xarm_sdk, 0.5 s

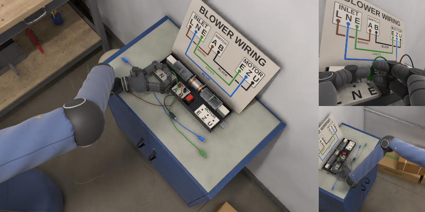R 1005 -411 72, 80 -60 -1, -59 -79 17, 5, tips 0 -15 159, 15 12 160, -15 12 160. Base. Camera 536 -736 1184, 28 23 -93, 64 -77 0
arm.set_servo_cartesian([1005.2, -410.6, 71.7, 92.3, -80.5, 50.9])
arm.set_gripper_position(26)
arm.move_thumb(0.0, -15.1, 158.7)
arm.move_index(15.2, 11.9, 159.9)
arm.move_middle(-15.2, 12.2, 159.9)
base.move(0.0, 0.0, 0.0)

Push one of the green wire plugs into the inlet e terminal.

arm.set_servo_cartesian([1004.9, -410.3, 66.2, 95.5, -80.6, 47.7])
arm.set_gripper_position(0)
arm.move_thumb(0.0, -10.6, 156.2)
arm.move_index(15.2, 8.8, 158.2)
arm.move_middle(-15.2, 7.6, 157.9)
base.move(-0.1, 0.0, 0.0)
